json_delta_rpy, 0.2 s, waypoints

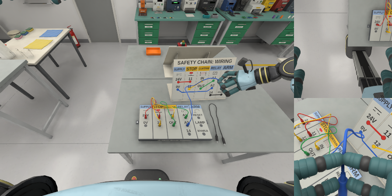R 489 -330 1150, 37 60 -71, 85 -53 0, 0, tips 19 -6 108, 19 7 109, -19 11 108, -19 -12 108. L 468 274 1468, 0 0 -100, 0 -100 0, 112, tips 19 66 131, 19 -66 131, -19 -66 131, -19 66 131. Base. Head 0 53. Camera 128 3 1525, 60 0 -80, 0 -100 0

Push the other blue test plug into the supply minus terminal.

{"right": {"position": {"x": 0.0, "y": -0.3, "z": -0.2}, "thumb": {"thumb_x": 0.0, "thumb_y": 5.1, "thumb_z": -3.8}, "index": {"index_x": 0.0, "index_y": -9.7, "index_z": -7.1}, "middle": {"middle_x": 0.0, "middle_y": -9.5, "middle_z": -6.9}, "ring": {"ring_x": 0.0, "ring_y": 9.0, "ring_z": -6.1}}, "left": {"position": {"x": 0.1, "y": -0.6, "z": 0.0}, "rotation": {"roll": 0.1, "pitch": 0.0, "yaw": 0.0}}, "base": {"forward": -3.5, "left": 36.8, "turn_left": 0.0}}
